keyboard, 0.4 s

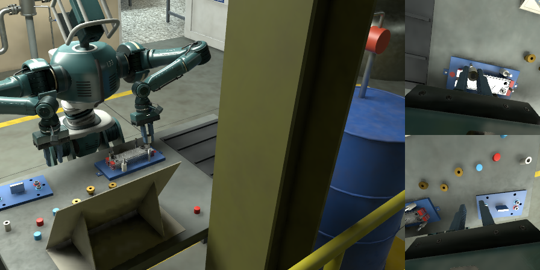R -470 872 1274, 0 100 0, -78 0 -63, 30. L -168 920 1534, 16 97 -19, -78 0 -63, 19. Base. Camera 1041, 3 50 87, 100 -6 0

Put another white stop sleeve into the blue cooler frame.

L> f24 w1 i1 j1 x5
